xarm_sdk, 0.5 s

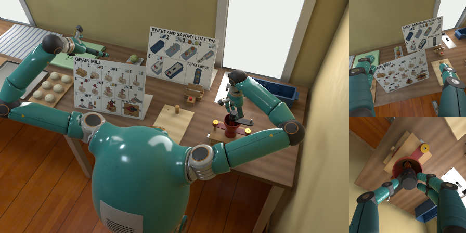R 411 -268 237, 7 -2 -100, 70 71 3, 35, tips 0 -27 146, 12 26 147, -12 26 146. L 341 365 512, 79 -7 -61, -22 -96 -18, 126, tips 0 75 145, 12 -74 147, -12 -74 147. Base. Camera -520 -388 1338, 58 26 -77, 36 -93 -4
right.set_servo_cartesian([411.2, -268.4, 236.5, 178.0, 3.8, 135.2])
right.set_gripper_position(239)
right.move_thumb(0.0, -27.0, 145.6)
right.move_index(11.5, 25.5, 146.5)
right.move_middle(-11.5, 25.7, 146.4)
left.set_servo_cartesian([341.0, 365.5, 512.2, -163.5, -50.3, -26.0])
left.set_gripper_position(850)
left.move_thumb(0.0, 75.1, 145.4)
left.move_index(11.5, -74.1, 146.5)
left.move_middle(-11.5, -74.1, 146.5)
base.move(0.0, 0.0, 0.0)

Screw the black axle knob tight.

right.set_servo_cartesian([410.8, -268.4, 234.6, 178.1, 3.7, 135.0])
right.set_gripper_position(67)
right.move_thumb(0.0, 3.3, 134.2)
right.move_index(11.5, 1.2, 139.5)
right.move_middle(-11.5, 1.8, 139.5)
left.set_servo_cartesian([340.9, 365.5, 512.1, -163.7, -50.4, -25.9])
